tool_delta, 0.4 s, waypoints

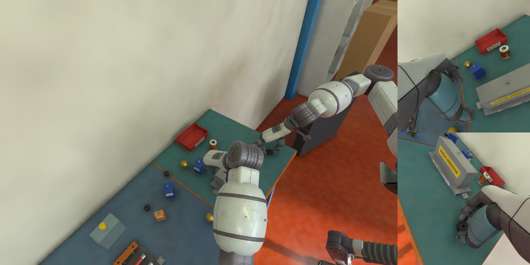R 264 902 661, 0 100 -1, -100 0 9, 26, tips 22 34 153, 34 81 155, 9 80 155. L 2 771 465, 0 100 -1, 82 0 -57, 48, tips 22 -11 153, 22 -104 155, 8 -54 93. Base. Camera 923, -7 74 67, 100 10 0

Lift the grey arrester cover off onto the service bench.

R500500500500500500480t505541484i498481494m499481492 L500500500500500500499t500500500i500499500m500500500 B500500500
